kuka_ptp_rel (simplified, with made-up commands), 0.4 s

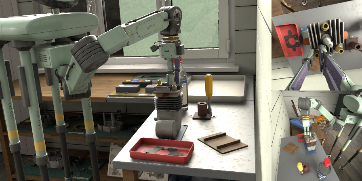R joints 33 116 -67 107 123 -102 71, 581 198 233, 0 -1 -100, -22 98 -1, 12. Torso joints 613. Base. Camera 1313 -813 536, -65 71 -26, 75 66 -8

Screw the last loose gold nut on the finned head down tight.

PTP_REL {A1 -0.32, A2 0.03, A3 -0.41, A4 -0.07, A5 -0.07, A6 0.33, A7 45.96}
GRIP(8.6)
SET_torso({t1 1.0})
